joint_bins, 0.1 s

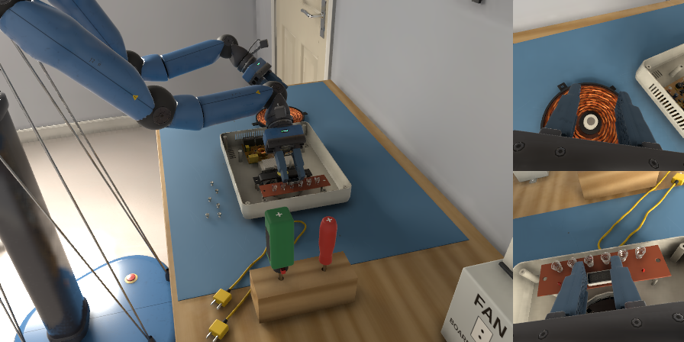R joints -18 32 55 -53 -103 -76, 590 -230 82, 0 -82 -58, -100 0 0, 31. L joints 12 18 80 45 -63 122, 682 202 102, 65 -50 -57, -61 -79 0, 45. Torso joints 715. Base. Camera 322 -1040 690, 18 80 -57, 97 -24 -3

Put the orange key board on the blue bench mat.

128 128 128 128 128 127 1 128 128 128 128 128 128 121 128 128 128 128
